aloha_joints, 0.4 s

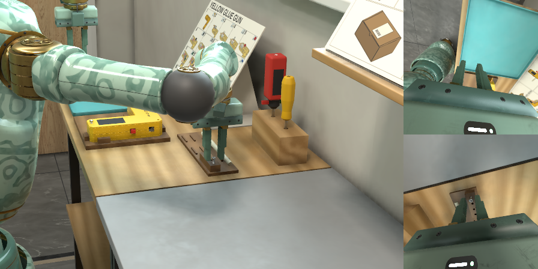R joints 107 68 -94 116 -124 104 -55, 480 -322 46, 0 0 -100, -95 32 0, 20. L joints 113 61 -78 124 -124 128 90, 443 259 161, 0 0 -100, 94 -33 0, 25. Torso joints 179. Base. Camera -347 -1388 616, 56 75 -36, 81 -59 2
[1.965, 1.060, -1.363, 2.162, -2.159, 2.241, 1.565, 0.22, 1.860, 1.179, -1.643, 2.026, -2.170, 1.817, -0.965, 0.18, 0.179, 0.000, 0.000, 0.000]

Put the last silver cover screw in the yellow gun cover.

[1.965, 1.060, -1.363, 2.162, -2.159, 2.241, 1.565, 0.22, 1.859, 1.178, -1.644, 2.023, -2.170, 1.816, -0.966, 0.07, 0.179, 0.000, 0.000, 0.000]
